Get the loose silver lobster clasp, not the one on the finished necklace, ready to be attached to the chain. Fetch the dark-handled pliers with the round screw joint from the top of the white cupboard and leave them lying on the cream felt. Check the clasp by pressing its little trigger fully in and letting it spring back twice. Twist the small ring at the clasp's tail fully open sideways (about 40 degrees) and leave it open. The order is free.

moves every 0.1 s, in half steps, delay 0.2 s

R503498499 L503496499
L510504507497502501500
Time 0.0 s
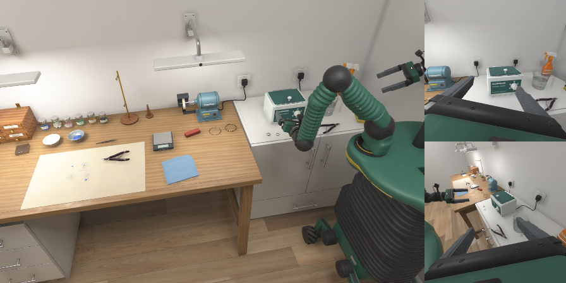C541 R704694572418553521519492598110e761608498 L592721550499520598597522496110e607631479

L523514520493508500494
L539526535488514500500
L554540550482520498496
L567548558479524498500
L575548561477524499495
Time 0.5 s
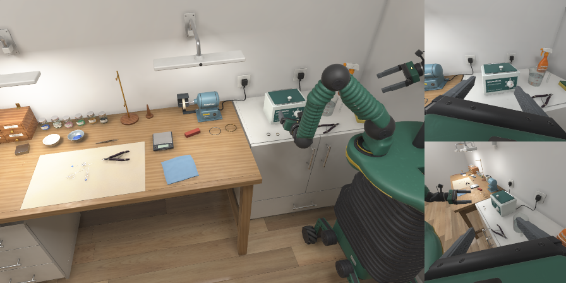C541 R704694572418553521519492598110e761608498 L599727557509527596597521485100e607632485

L580544557477526502500
L587542550476526503496
L590540545476526503500
R502496497 L593538540476524503495
L594534531477526506500
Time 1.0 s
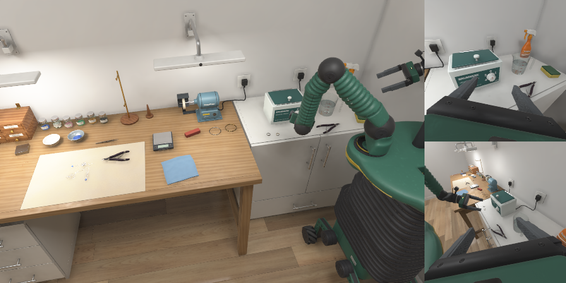C541 R704694572418553521519492598110e761608498 L623741573531548582589515457086e609632500

L596530522476526508496
L594528514477526509500
L593528511477528509495
L584528510478528512500
L571528509480528513495
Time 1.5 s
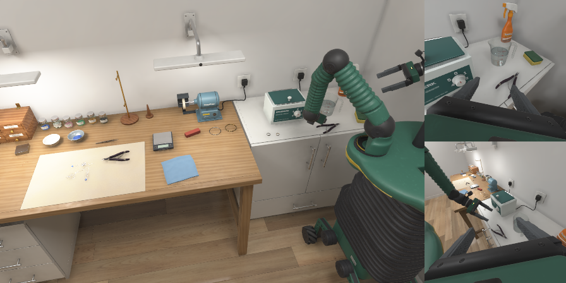C541 R704694572418553521519492598110e761608497 L645749578544564563577510437077e618631513

L561528509480526513500
L554526512480526513496
L546526514480528516500
L536524514482528517496
L529522517483526518500
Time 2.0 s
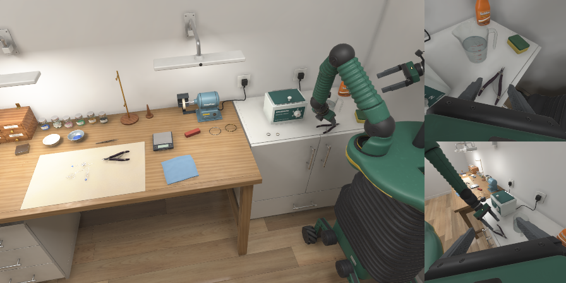C541 R704694572418553521519492598110e761608497 L660757581548579538557505418068e628632525

L525518517486524517500
L520516513487520516500
L512510510490514512500
L507504504494508508500
L502500501498504503497
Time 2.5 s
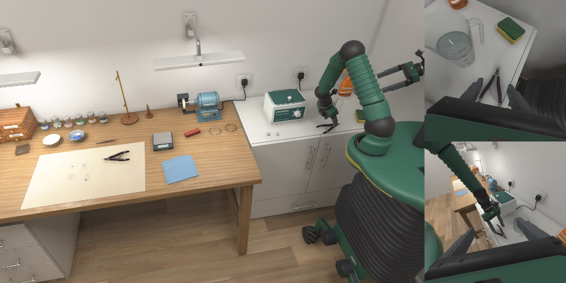C541 R704694572418553521519492598110e761608497 L666763586542589518539500408064e643634535

L501498498500502500497
hold
hold
R501498498
hold
hold
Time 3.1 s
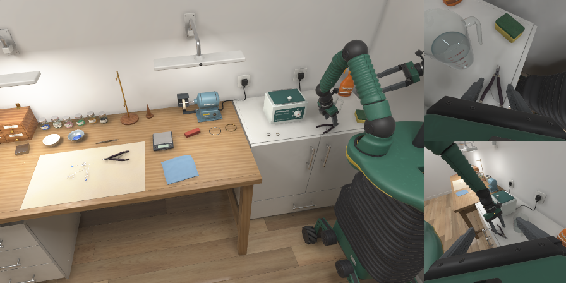C541 R704694572418553521519492598110e761608497 L666763586542589517537500407061e644634536

hold
hold
L501496498
L502494497
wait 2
L501500498500500500497
L504508501
L511516502500500500497
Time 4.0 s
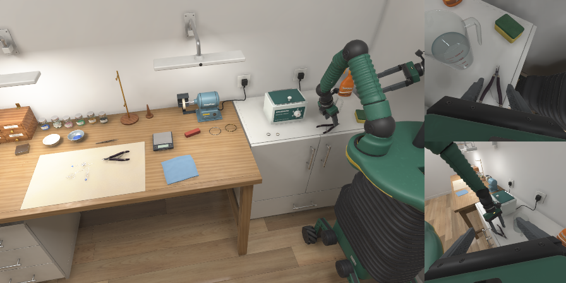C541 R704694572418553521519492598110e761608497 L667763586542589517538500407058e644634536

L513522502
L513522502502500501497
L512520503
L511518502
L507510500
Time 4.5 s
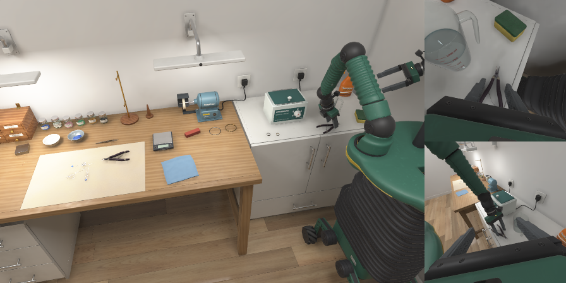C541 R704694572418553521519492598110e761608497 L669769587542589517537500407052e643638539

hold
hold
L501496498500500500460
L501498498500500500460
L501498498500500500460
L501498498500500500467
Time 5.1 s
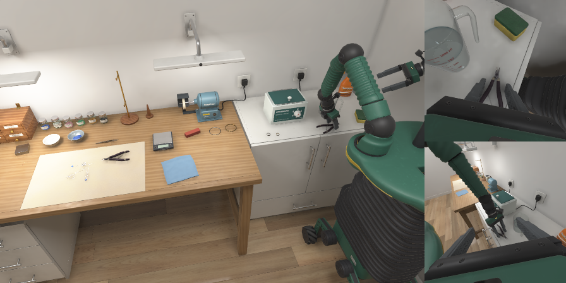C541 R704694572418553521519492598110e761608497 L670770587542589517537500407039e643639540

hold
hold
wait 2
L499476497
L499454497
L493440488
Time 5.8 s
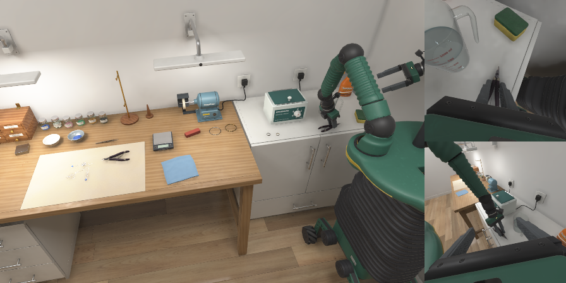C541 R704694572418553521519492598110e761608497 L670769587542589517537500407024e644638539

L485434476
L472432455
L463436444
L465450448
L475466462
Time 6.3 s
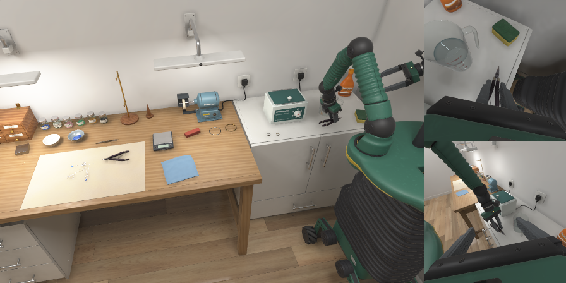C541 R704694572418553521519492598110e761608497 L666755581542589518538501407024e646625527

L487482480498500499500
hold
hold
hold
hold
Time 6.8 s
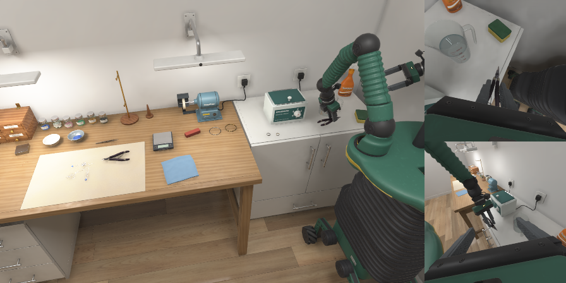C541 R704694572418553521519492598110e761608497 L661749574542589517538500407024e646622522

B499502500
B495509500
B490518500
B485527500
B481536501
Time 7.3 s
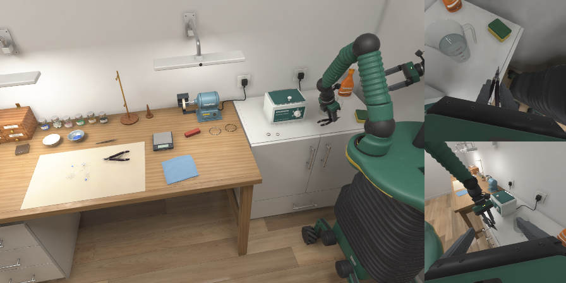C541 R703694571418553520519492598110e757608495 L660749573542589517538500407024e643622520

B477544501
B473549500
B470553500
B469556501
B468558501
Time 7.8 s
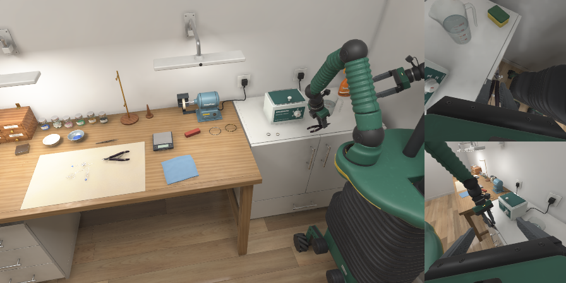C541 R681694555418553520519492598110e735608478 L639749557542589517538500407024e620622503

B468558501
B469556501
B471553501
B474548500
B477542500
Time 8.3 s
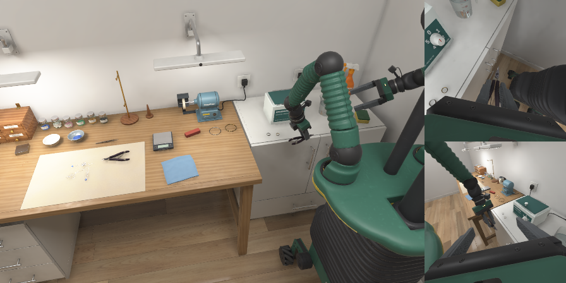C541 R650694531418553520519492598110e707608457 L607749533542589517538500408024e592622481

B481534501
B486525501
B491516500
B496508500
B499504500
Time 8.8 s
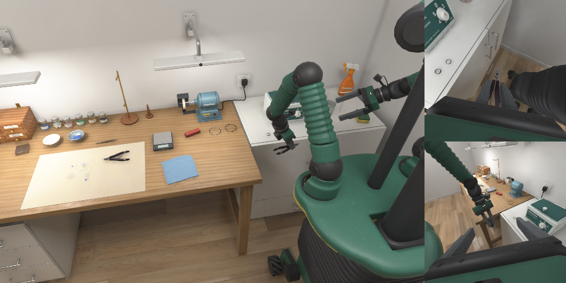C541 R635694519418554520519491598110e692608445 L592749521543589518538500408024e577622469

B500505500
B500510500
B501515500
B501520500
B500525500
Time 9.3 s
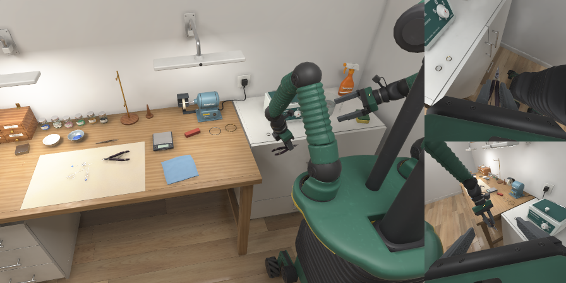C541 R632694518418553520519492598110e687608444 L589749520542589517538500408024e573622468

B500529500
B501532500
B501536500
B500540500
B500544499
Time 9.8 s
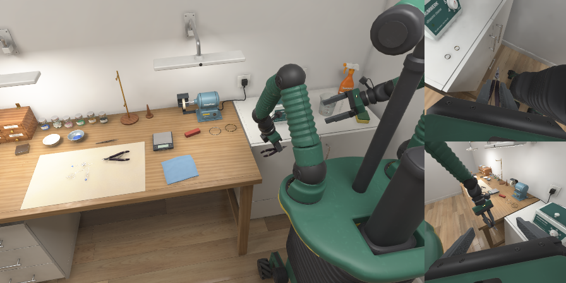C541 R617694516418553520519492598110e671608442 L574749518542589517538500408024e556622466

B501548499
B501552500
B500555500
B500558500
B501561500
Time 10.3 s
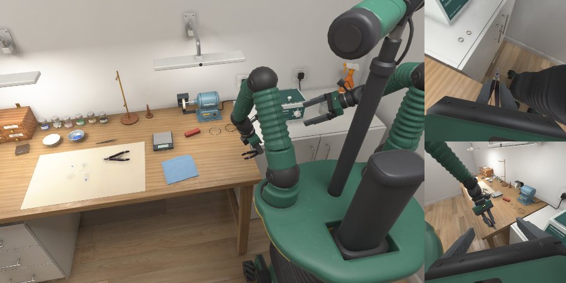C541 R591694513418553520519492598110e644608437 L548749515542589517538500408024e530622462

B501564500
B501566500
B501568500
B501569500
B501571500
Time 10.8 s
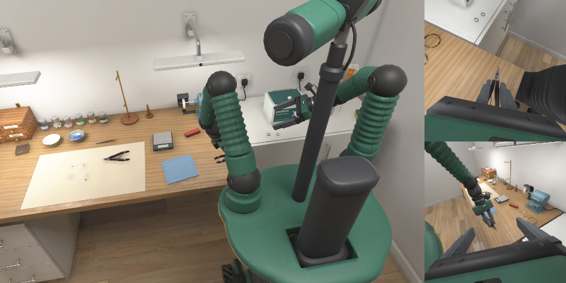C541 R553694507418553520519492598110e609608433 L510749509542589517538500408024e495622457

B501572500
B501573500
B500574499
B500575499
B501575500
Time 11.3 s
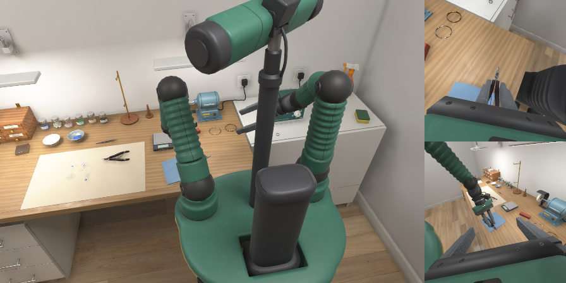C541 R518694502418553520519492598110e570608427 L475749504542589517538500408024e455622451

B501575500
B501574500
B501573500
B501572500
B501571500
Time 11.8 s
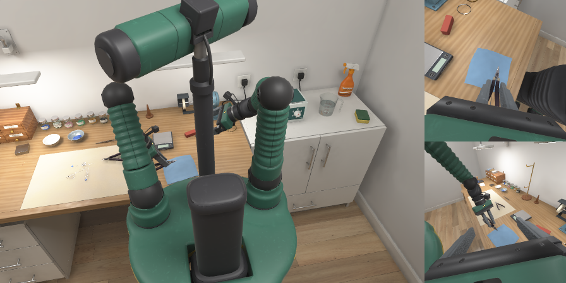C541 R477694496418553520519492598110e530608421 L434749498542589517538500408024e415622445

B501570500
B501568500
B501566500
B500563500
B500560499
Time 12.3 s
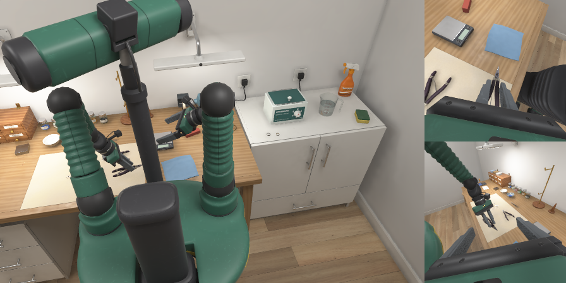C541 R439694490418553520519492598110e492608415 L396749493542589517538500408024e377622440

B501558499
B501555500
B500551500
B500548500
B501545500
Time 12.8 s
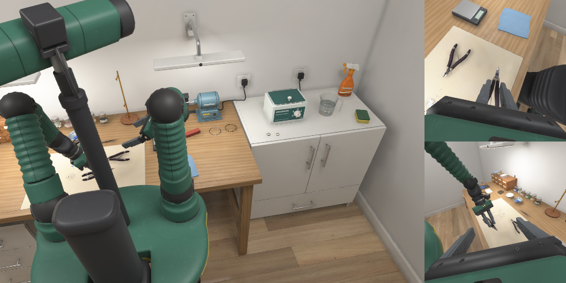C541 R404694485418553520519492598110e461608411 L361749488542589517538500408024e347622436

B501541500
B500537500
B500532500
B501528500
B501524500
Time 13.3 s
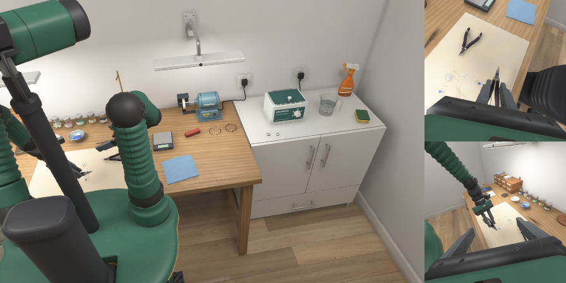C541 R383694482418553520519492598110e440608408 L340749484542589517538500407024e325622432

B500520500
B500515500
B500511500
B500506500
hold
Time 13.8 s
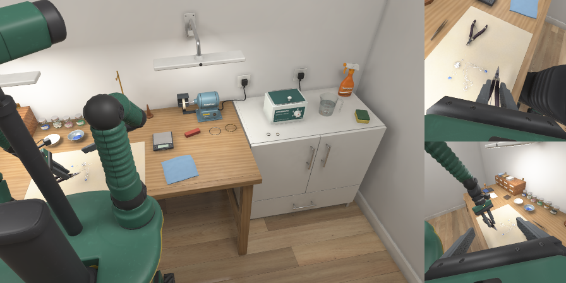C541 R373694481418553521519492598110e430608406 L331749483542589517538500407024e315622431

hold
L491510499
L473526497500502500500
L453546498
L442556498502502501500
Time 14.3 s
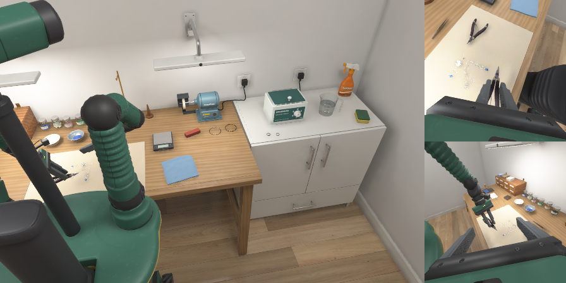C541 R373694481418553521519492598110e429608406 L328752483542589517537500407024e313624433

L445556497502502501500
L454548496502502501500
L472534498
L488524497
L497518498
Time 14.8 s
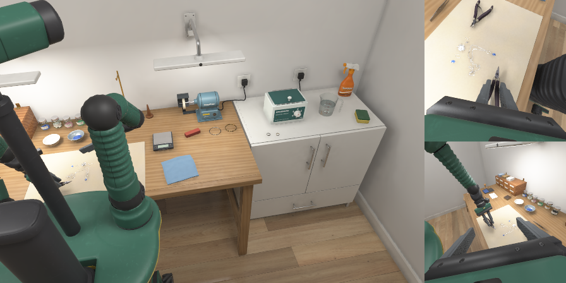C541 R373694481418553521519492598110e429608406 L316765483543589516536500407024e302634440

L501516498
L501516498
L501516498
L500508500
L501504498499500502532
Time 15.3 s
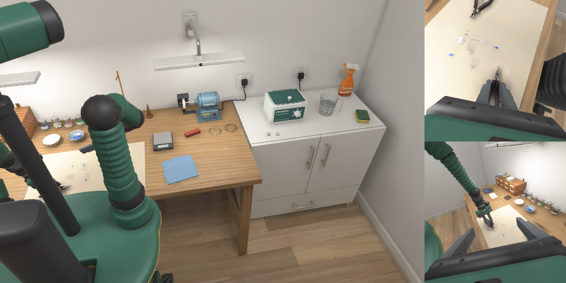C541 R373694481418553521519492598110e429608406 L315770483543589516536500407024e299638442

hold
hold
L500496500
hold
hold
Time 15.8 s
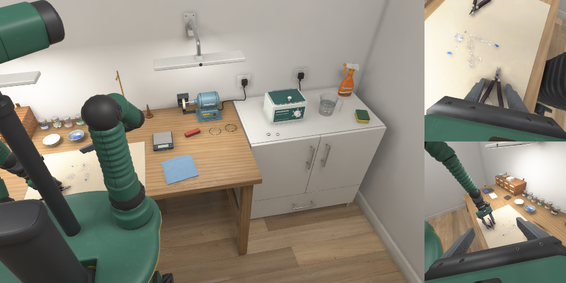C541 R373694481418553520519492598110e429608406 L315772483542589516536500407056e299639443

hold
hold
R504510505500498500494 L501476498
R507524514500496500482 L503456499500502500497
R514540526498494499500 L506446509501504503500
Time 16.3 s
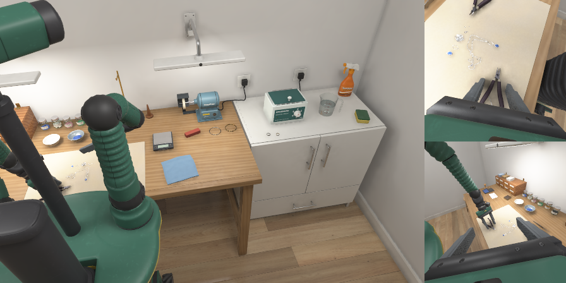C541 R373696482418553520518492598100e429608408 L315768483542589516536500407056e300638442

R517554535497494501485 L515450522499508509492
R520564542496492499500 L525470543496514517500
R524568544497492498486 L533490563496520524491
R524570544497492498500 L538500573497524529500
R522570543498492499486 L541500575496524531491
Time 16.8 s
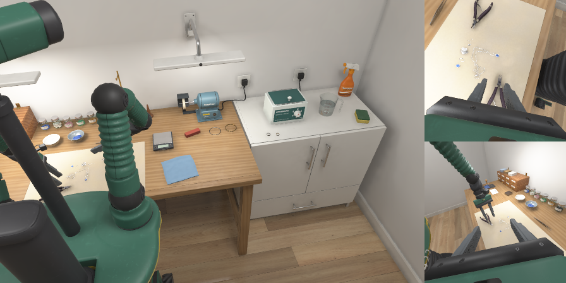C541 R377710491417554513511494599064e429613432 L319761491534594511526502403036e313632443

R522570543498492499500 L541500575496524531500
R522568543498492499486 L540500577498524532491
R524570544497492498500 L538502577498526532500
R524570544498492496486 L537502575496524531494
R522568543499492497500 L533504567498522528500
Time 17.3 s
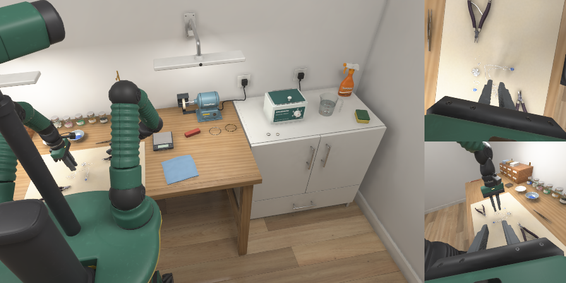C541 R383729503417555504503497600037e431627456 L329762512508600503503503400018e336641453

R520566542499492497489 L526506555499518523500
R521562538498494499500 L516516534500512514500
R518554534498496499497 L506524516500506507500
R512540525499496497500 L499530504
R506526516 L498528499
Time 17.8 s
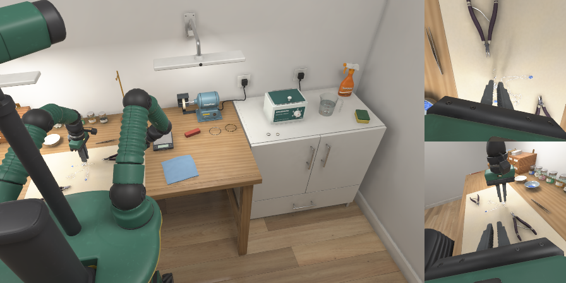C541 R388747514417556496495500600008e434645471 L335766524491600500489499401012e348654459

R503512507 L498516496
R500502500501500498500
R499496497
hold
hold
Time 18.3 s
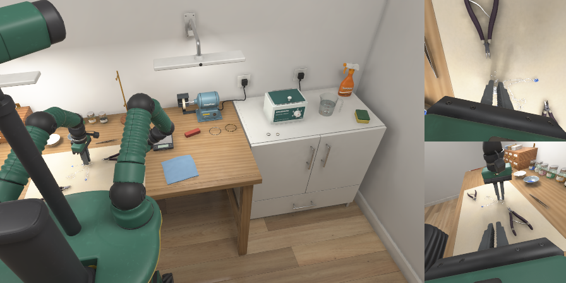C541 R390751516418557495494500600008e435649473 L335770525491600501489500401012e348656460

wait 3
R497494498 L497498498
R497492498
hold
R498496496
hold
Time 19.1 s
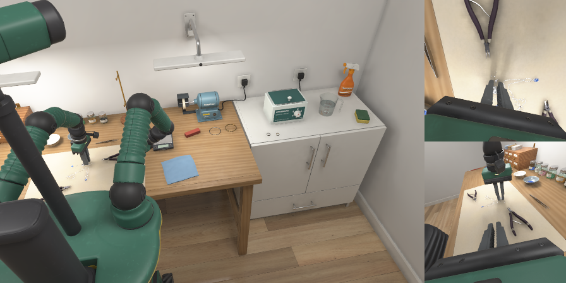C541 R389750516418557495494500600008e434649473 L335770525491600501489500401012e348657460

hold
L497504498501504498500
L497510498503510499500
L497510498
L497506498500504500500
L497504498
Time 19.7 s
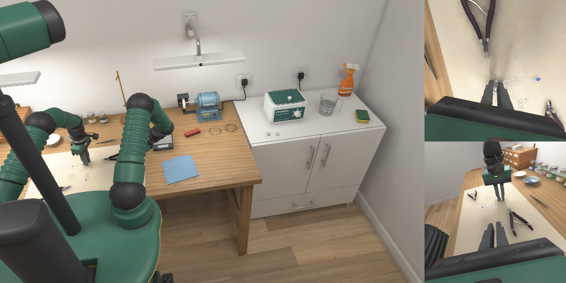C541 R389750516418557495494500600008e434649473 L335772525491600502484501401012e347657460

L498504499
hold
L499498497
hold
hold
L499498497501500503500
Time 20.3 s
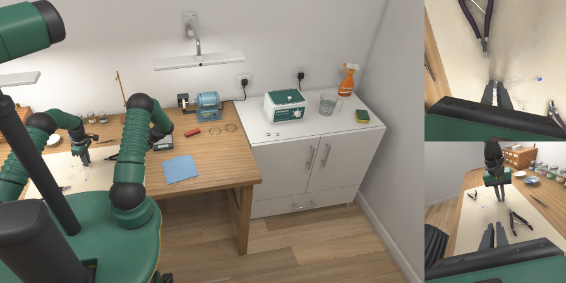C541 R389750516418557495494500600008e434649473 L334773525492600502484500401012e347658460

L499498497501500506500
L499498497501500506500
L499498497501500506500
hold
hold
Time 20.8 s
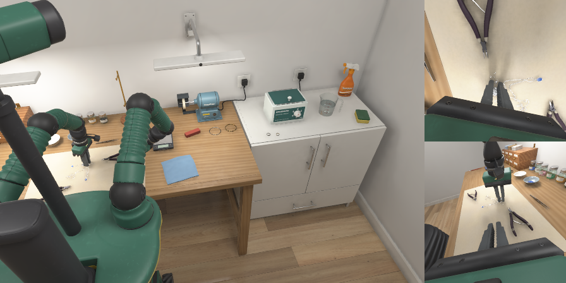C541 R389750516418557495494500600008e434649473 L334773525487599503484500401012e350658460

hold
L499498497501500498497
hold
hold
L498498499500500500497
hold
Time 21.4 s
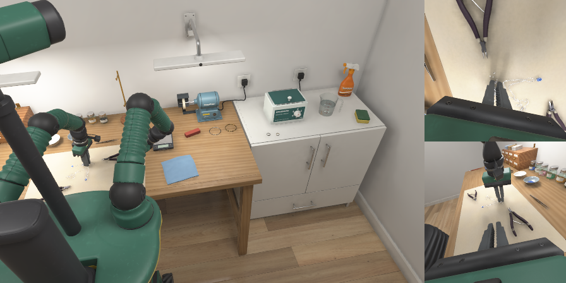C541 R389750516418557495494500600008e434649473 L335773524487599503484501401007e350658460

L498504496497500501507
hold
L498502499500500500500
hold
hold
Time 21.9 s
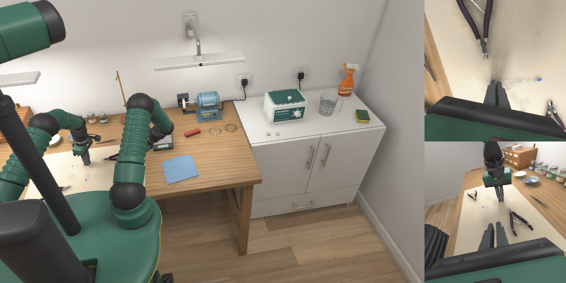C541 R389750516418557495494500600008e434649473 L335772524487599502484500401004e350658460

hold
R498498499 L498500499500500500505
hold
hold
hold
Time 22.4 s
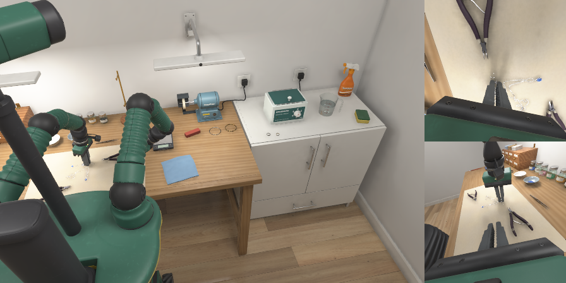C541 R389750516418557495494500600008e434649473 L335773524487599502484500401008e350658460

L498498499501500498500
L498498499500500493500
L498498499499500490500
L498498499499500490500
hold
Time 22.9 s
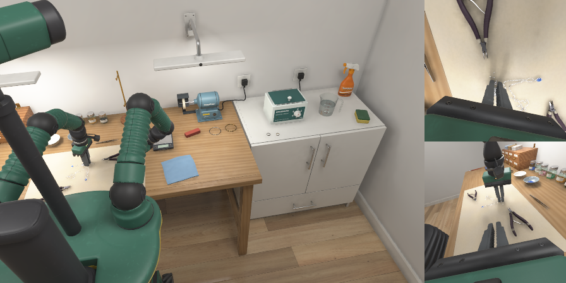C541 R389750516418557495494500600008e434649473 L335773524491600502484500401008e347658460

L498498499
hold
hold
hold
hold
L498500499
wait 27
L497498498501498498500
L497496498501496498500
